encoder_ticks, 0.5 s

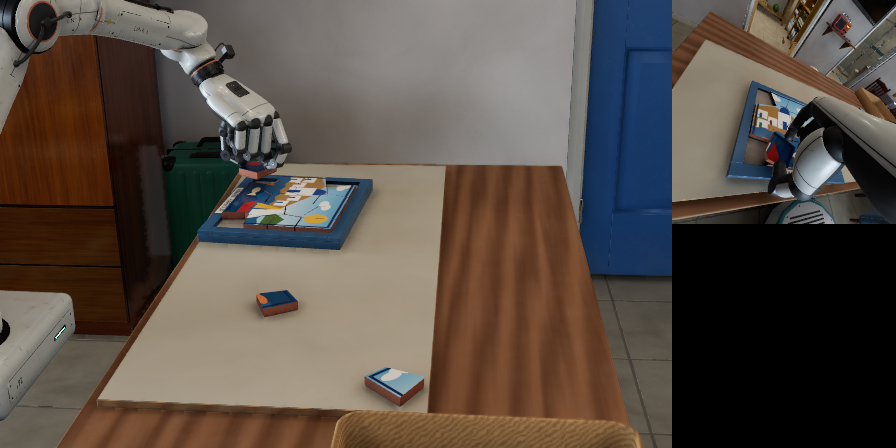R joints -67 32 77 -65 90 79, 443 543 74, 1 2 -100, 90 -43 0, 27, tips 23 32 156, 24 98 156, 9 64 89, -14 60 80, -31 59 72. Torso joints 385. Base. Camera 857 -1289 697, -13 92 -37, 99 13 -3
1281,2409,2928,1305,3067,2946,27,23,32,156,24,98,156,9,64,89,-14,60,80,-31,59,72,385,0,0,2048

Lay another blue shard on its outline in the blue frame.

1328,2386,2965,1283,3295,3090,12,25,46,151,26,85,151,9,64,89,-14,60,79,-31,59,72,385,0,0,2048
